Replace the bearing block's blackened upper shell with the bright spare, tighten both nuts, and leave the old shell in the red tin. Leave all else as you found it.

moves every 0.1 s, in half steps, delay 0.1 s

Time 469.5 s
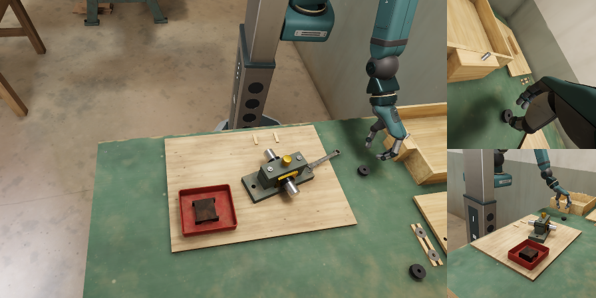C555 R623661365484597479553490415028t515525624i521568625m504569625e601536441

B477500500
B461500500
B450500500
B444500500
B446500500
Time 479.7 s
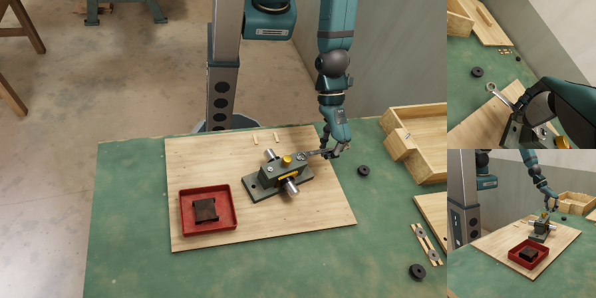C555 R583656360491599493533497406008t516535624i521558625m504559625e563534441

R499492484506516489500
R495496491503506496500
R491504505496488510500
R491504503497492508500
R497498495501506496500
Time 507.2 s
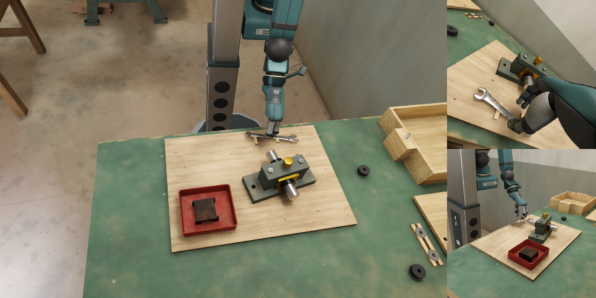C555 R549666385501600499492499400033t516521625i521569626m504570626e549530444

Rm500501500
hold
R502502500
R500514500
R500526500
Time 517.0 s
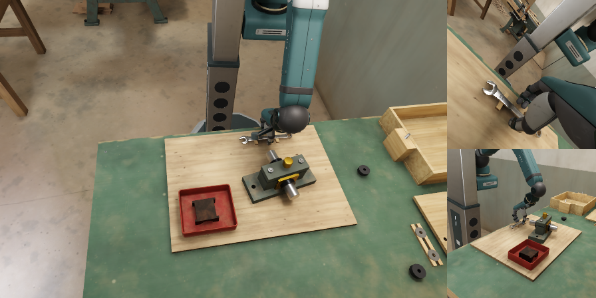C555 R548674384510599499488502599032t515523624i521570625m505570625e551557420

R500444500
R504420501497494495500
R506418503491486491500
R510438502484474483500
R512464504477464478500
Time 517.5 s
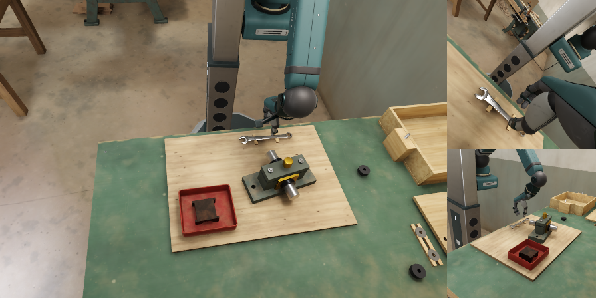C555 R548660384513599496484506599032t515523624i521570625m505570625e551548426

R514482502473458477500
R514488502473456479500
R516492501475454482500
R516492501474454484500
R514492500474452486500
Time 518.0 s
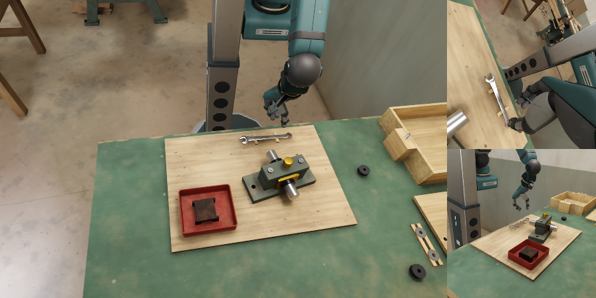C555 R553654384535592484454532583032t515523624i521570625m505570625e551536437

R514492500474452488500
R516492501473452490500
R516492499473450492500
R516490499473450494500
R516490499472450496500
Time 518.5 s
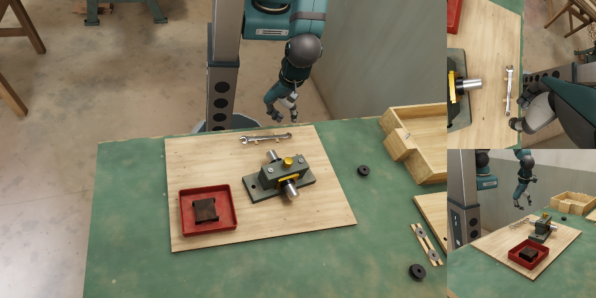C555 R557651384553583483430554546032t515523624i521570625m505570625e552529446

R516490499474450498500
R516492499474450500500
R518492499473450504500
R518490499473448506500
R518490499472448508500
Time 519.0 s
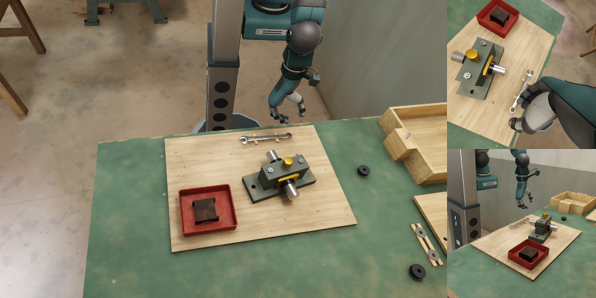C555 R562649384560579489420560497032t515523624i521570625m505570625e553525453

R519490497472450510500
R521490497474450512500
R523488498473450514500
R522490500473450516500
R522490500471450518500
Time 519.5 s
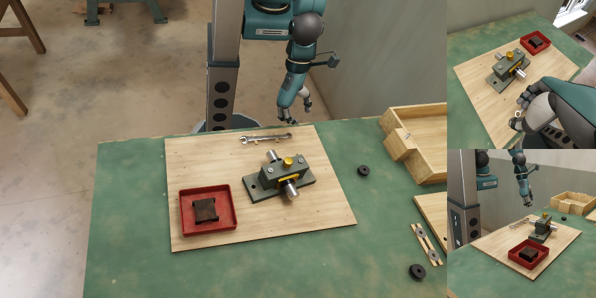C555 R567647383556583497429547448032t515523624i521570625m505570625e554522458

R522490500471450520500
R524490500473452520500
R524488502472454522500
R524488502470454524500
R524490502470454526500
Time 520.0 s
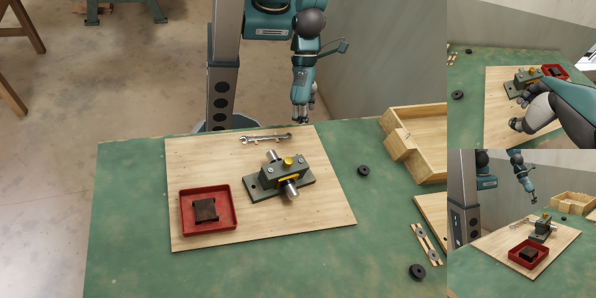C555 R572644383541591497454518413032t515523624i521570625m505570625e555520462

R526490502469456527500
R526490502469456527500
R526490504469458529500
R524492504469462529500
R524492504469464529500
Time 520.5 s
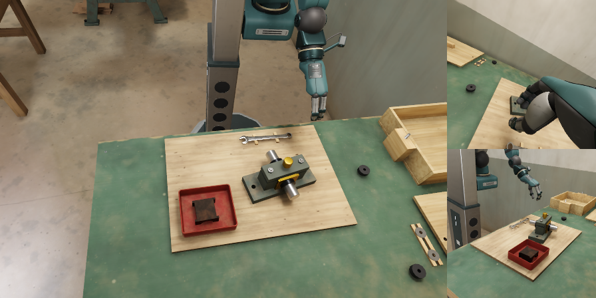C555 R577642383521596484492485401032t515523624i521570625m505570625e557520464

R522494503474470526500
R518496503478476521500
R510498502488488512500
hold
R502500500500500500500
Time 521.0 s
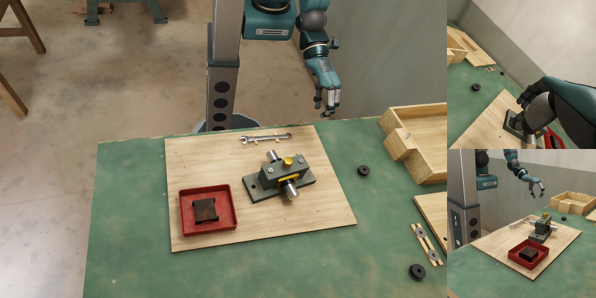C555 R580640383507594467520466408032t515523624i521570625m505570625e559520463

hold
hold
hold
hold
hold
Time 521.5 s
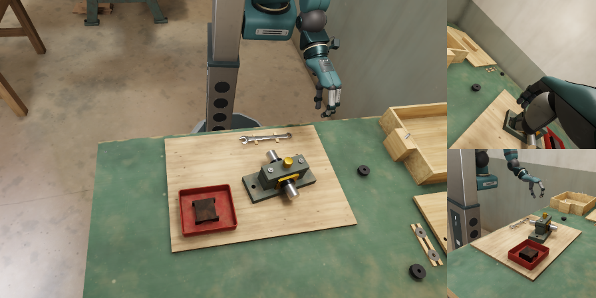C555 R580640383507594467521466408032t515523624i521570625m505570625e559520463

hold
hold
hold
hold
hold
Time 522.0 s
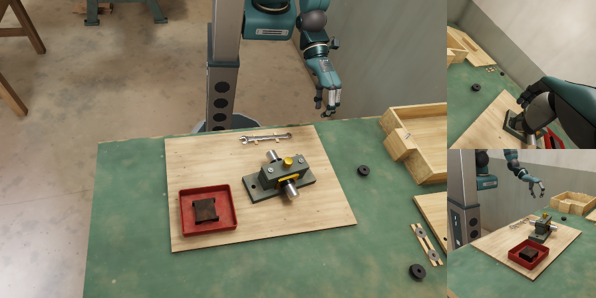C555 R580640383507594467521466408032t515523624i521570625m505570625e559520463

done
